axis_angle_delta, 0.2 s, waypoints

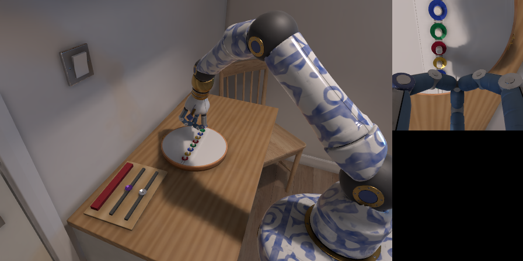R 590 -241 83, 20 -8 -98, 93 -30 22, 4, tips 0 -11 132, 8 5 132, -9 5 132. Base. Camera 204 462 626, 38 -72 -58, -88 -48 3

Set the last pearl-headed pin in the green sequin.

position: -0.9 -4.3 -1.8; rotation: 0.38 0.86 -0.34 8.7; gripper: 0.0; thumb: 0.0 0.7 -0.5; index: -0.9 -0.5 -0.6; middle: 0.9 -0.6 -0.7
base: 0.0 0.0 0.0
